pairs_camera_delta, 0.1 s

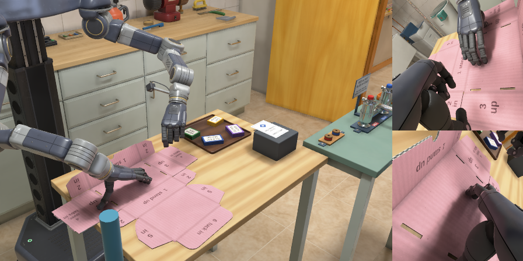R -221 201 1178, 7 89 44, 62 -39 68, 96, tips 15 -37 105, 21 130 108, 3 132 107, -13 131 105, -30 124 84. L -89 48 1282, -3 93 35, 17 -34 92, 23, tips 16 -21 106, 16 -73 108, 6 -44 75, -10 -40 66, -21 -39 59. Base. Camera 741, 1 -88 -48

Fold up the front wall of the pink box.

R: position x=-3 y=+14 z=+8 rotation rx=-0.9 ry=-1.6 rz=+1.2 thumb thumb_x=-3 thumb_y=+5 thumb_z=+4 index index_x=+1 index_y=-2 index_z=+1 middle middle_x=+3 middle_y=-19 middle_z=+9 ring ring_x=+0 ring_y=+0 ring_z=+0 little little_x=+0 little_y=+1 little_z=-1 | L: position x=+37 y=+25 z=-2 rotation rx=+0.4 ry=+4.9 rz=+2.4 grip=+1 thumb thumb_x=-1 thumb_y=+1 thumb_z=+0 index index_x=+0 index_y=+0 index_z=+0 middle middle_x=+0 middle_y=+0 middle_z=+0 ring ring_x=+0 ring_y=+0 ring_z=+0 little little_x=+0 little_y=+0 little_z=+0 | base forward=+0 left=+0 turn_left=+0.0
